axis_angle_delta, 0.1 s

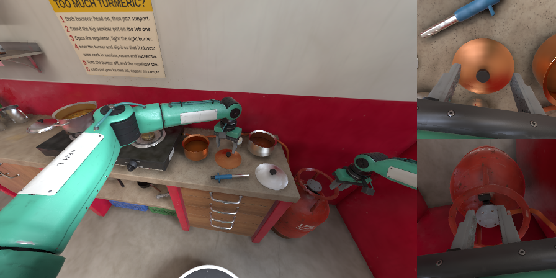R 495 -637 748, 8 -1 -100, 18 98 0, 30. L 622 -96 905, 0 -1 -100, 53 85 -1, 71. Base. Head -1 40. Camera 140 -5 1368, 76 -1 -65, -2 -100 0

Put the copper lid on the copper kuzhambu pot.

right position: 0.0 0.0 0.0; rotation: 0.87 0.48 0.09 0.1
left position: 0.0 0.0 0.0; rotation: -0.19 -0.97 0.13 0.1
base: 0.0 0.0 0.0
